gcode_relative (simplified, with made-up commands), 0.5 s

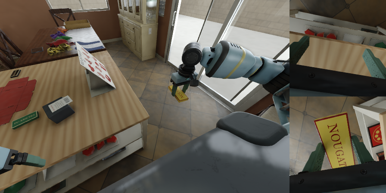R 455 -353 173, -1 -1 -100, 9 100 -1, 55. L 369 309 181, 0 -1 -100, -4 100 -1, 110. Base. Head -24 48. Camera 193 -33 550, 61 -27 -74, -41 -91 0

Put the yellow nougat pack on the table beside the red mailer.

T1 G91 G1 X0.0 Y0.0 Z0.0 A0.0 B0.0 C0.0 S52.0
M100 (base) -10.4 79.1 -1.7
